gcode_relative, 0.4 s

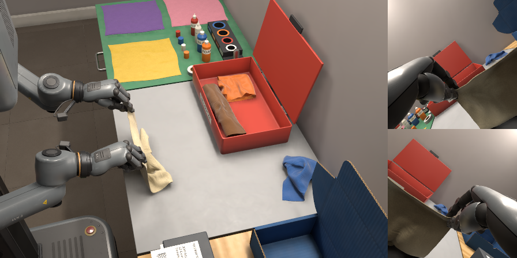R 359 -153 133, 63 0 -78, 78 1 63, 0, tips 16 46 123, 25 58 125, 6 45 63, -14 42 57. L 367 67 132, 63 -10 -77, -77 11 -63, 0, tips 15 -45 124, 24 -55 126, 6 -45 64, -14 -43 56. Base. Camera 300 -844 971, 20 67 -72, 96 -28 1

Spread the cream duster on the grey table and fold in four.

T1 G91 G1 X38.0 Y-2.3 Z53.0 A0.1 B8.8 C-0.3 S0.3
T2 G91 G1 X37.6 Y-0.4 Z54.1 A1.4 B8.7 C0.3 S0.0
